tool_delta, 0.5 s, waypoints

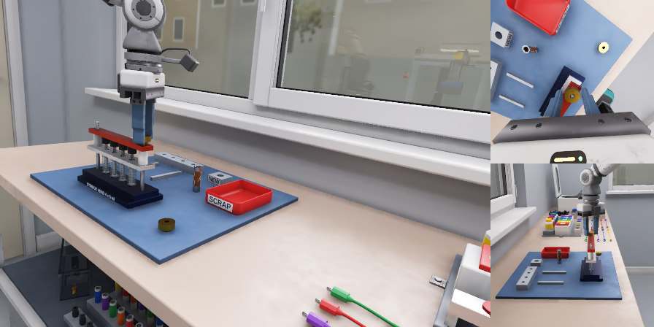R -188 129 623, 0 100 0, -5 0 -100, 36. Base. Camera 284, 3 26 97, 99 -10 0

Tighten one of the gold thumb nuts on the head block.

R500500500500500500464 B500500500
